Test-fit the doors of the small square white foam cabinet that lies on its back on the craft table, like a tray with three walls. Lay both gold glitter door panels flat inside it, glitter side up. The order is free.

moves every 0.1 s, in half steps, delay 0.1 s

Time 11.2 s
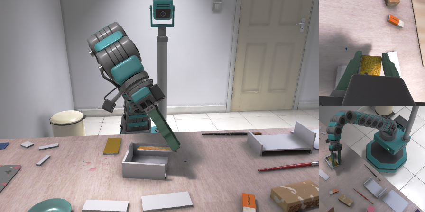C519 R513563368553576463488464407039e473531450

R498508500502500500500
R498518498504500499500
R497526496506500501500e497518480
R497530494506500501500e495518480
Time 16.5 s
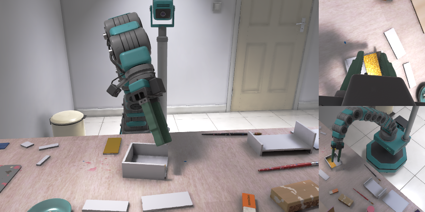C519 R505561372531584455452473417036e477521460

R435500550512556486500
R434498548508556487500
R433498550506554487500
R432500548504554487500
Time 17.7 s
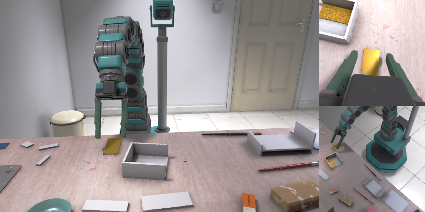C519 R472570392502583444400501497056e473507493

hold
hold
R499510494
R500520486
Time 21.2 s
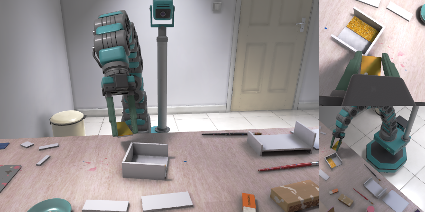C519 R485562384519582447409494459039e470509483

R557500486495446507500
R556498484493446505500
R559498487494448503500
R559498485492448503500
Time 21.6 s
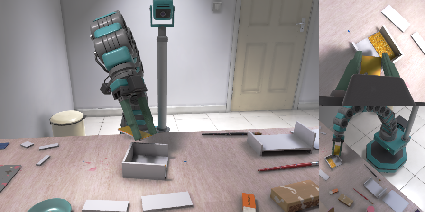C519 R497562380536582455434488426039e468513473

R557502486490446503500
R557504486488448504500
R551504487486454502500
R543504490486462500500
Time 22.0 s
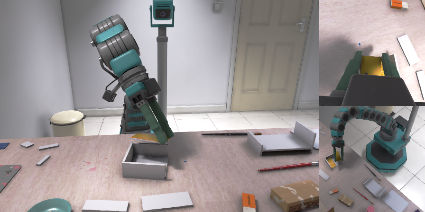C519 R510563376549581466469480407039e471522459

R529500494488472498500
R521504495492480499500
hold
R502498502
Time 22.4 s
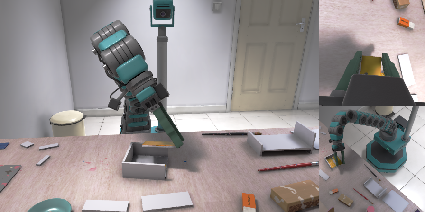C519 R517564374554579470487473405039e473529452

R499498504500500498500
hold
R498498500500500500500
R498506502502500500500
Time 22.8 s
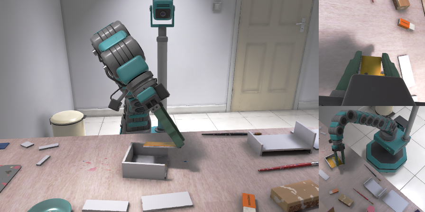C519 R517564375555578471488473405039e473529452

R499516504504500501500
R497524507507500503500
R497530508508500503500
R497528507506500501500
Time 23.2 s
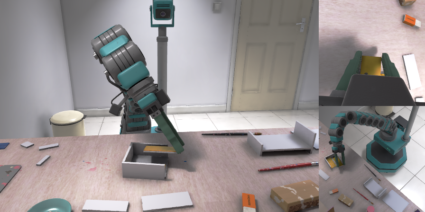C519 R517569375554580474488477404039e474530452

R499524504504500499500
R499518504
R499510504500500500510
hold
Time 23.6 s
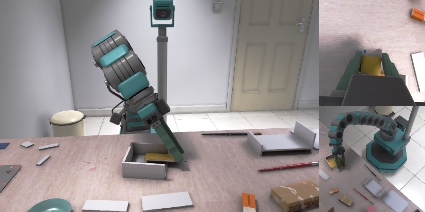C519 R517574376554581476488479403039e473530452

R498502502
R498502500
R500500500
R514498500
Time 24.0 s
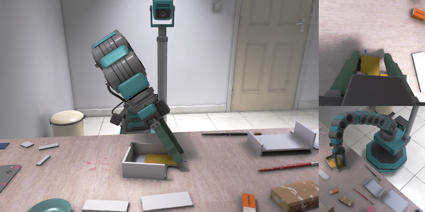C519 R517574376554581476488479403049e473530452

R526498500
R518498499
hold
R498496500500500500500
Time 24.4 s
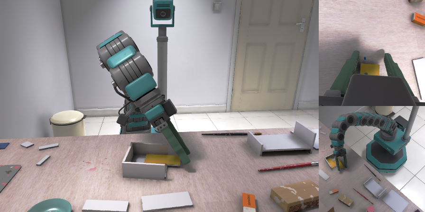C519 R521575376554581476488479403049e476530452

R498496502500500500460
R498496502500500500460
R498496502500500500460
R498498500500500500462
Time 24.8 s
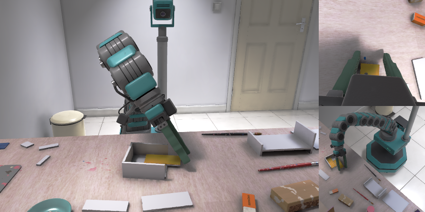C519 R521574376553581476488479403040e476531451

hold
hold
hold
hold
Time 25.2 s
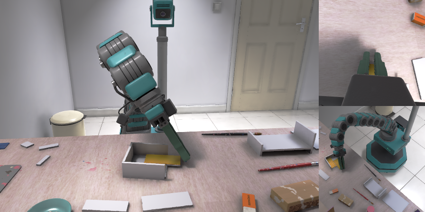C519 R520575376553581476488480403004e476531451

hold
R497502496501508506500
R495506493502518512500
R487506494500518516500
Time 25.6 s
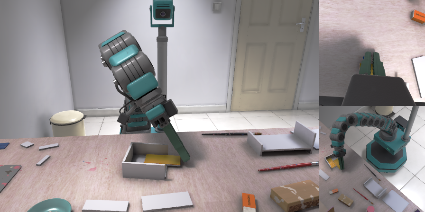C519 R520575375550583475484480403004e477530451

R477502495502514516500
R473502498505506507500
R472500502504500497500
R473496506503498495500
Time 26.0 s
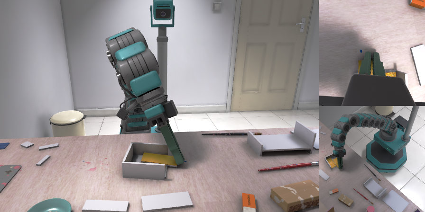C519 R516576374541587473479481404004e480530451

R473494506503498495500
R478498503
R482498503
hold
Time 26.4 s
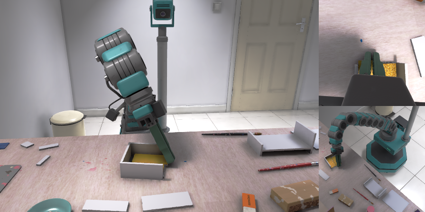C519 R511576375544586475479483404004e475531451

hold
hold
hold
R494498503
R492496503
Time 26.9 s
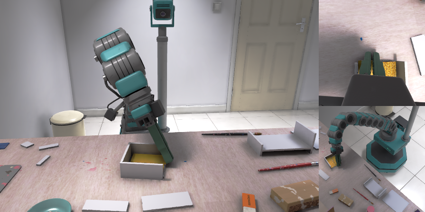C519 R510576375544586475479483404004e475531450

R492496501
R492496501
hold
hold
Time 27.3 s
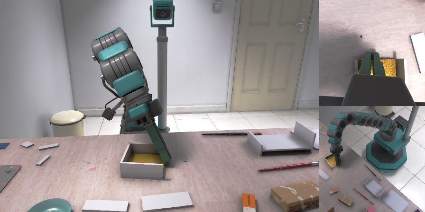C519 R509575375544586475479483404004e474531451

hold
R504482501494500499500
R508464501488500498540
R513442504487502496540
R517430508491508493540
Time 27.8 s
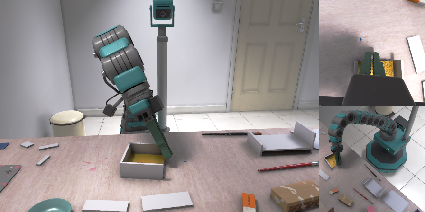C519 R510570375544584470478478405004e474526455

R512436514501520494540
R503450524509530493540
R496464527513534492540
R492468531515534492540
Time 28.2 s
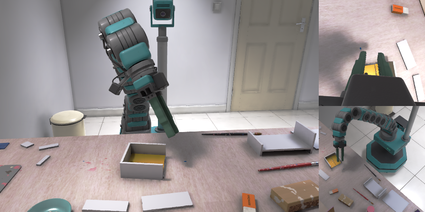C519 R512559378543583465464480409027e476522459

R490472530513534492540
R492474529511534492536
R492472529509534493500
R492472531507534491500
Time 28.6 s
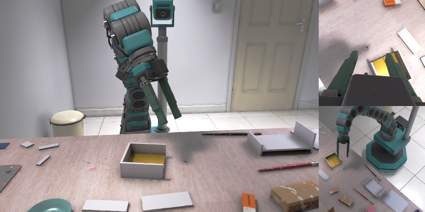C519 R511553384539584462440491420059e477515467

R492476527505532491500
R492476525503526493500
R493484519503520495500
R496488511501514496500
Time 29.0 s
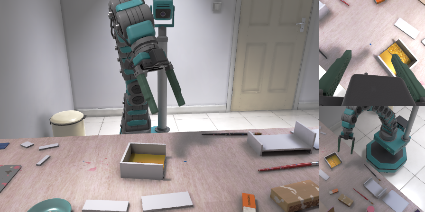C519 R510547391534583456422499438080e477507479

R497492507500508498500
hold
hold
hold
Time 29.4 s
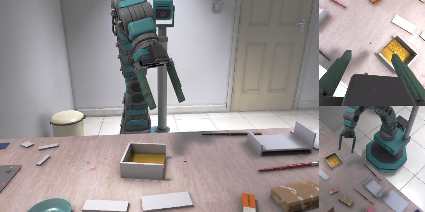C519 R509546392532583454418500442080e477506481

hold
hold
hold
hold
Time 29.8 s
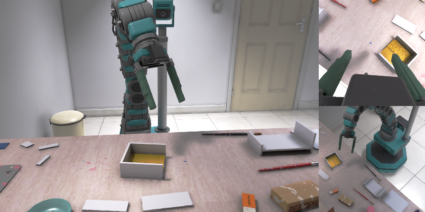C519 R509546392532583454418500442080e477506481

hold
hold
hold
hold
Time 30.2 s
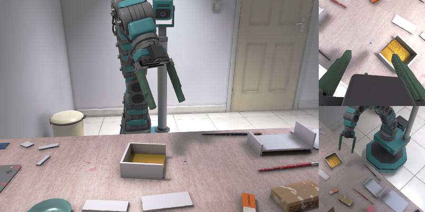C519 R510546392532583454419500442080e477506481

done
